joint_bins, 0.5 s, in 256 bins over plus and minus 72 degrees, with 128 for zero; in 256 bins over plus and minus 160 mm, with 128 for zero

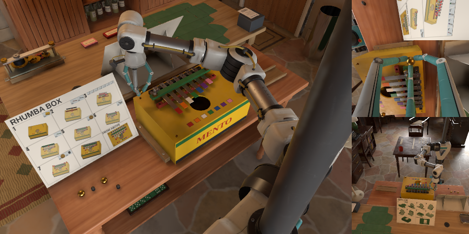R joints 95 31 -78 80 89 -103 90, 694 -184 979, -1 1 -100, 75 -66 -1, 20, tips 0 -14 199, 14 8 199, -15 10 199. Torso joints 298. Base. Camera -12 245 1759, 49 -44 -76, -66 -75 0

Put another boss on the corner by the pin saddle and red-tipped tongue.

122 127 126 122 122 134 122 7 128 128 128 128 128 128 128 128 128 128 128 128 128
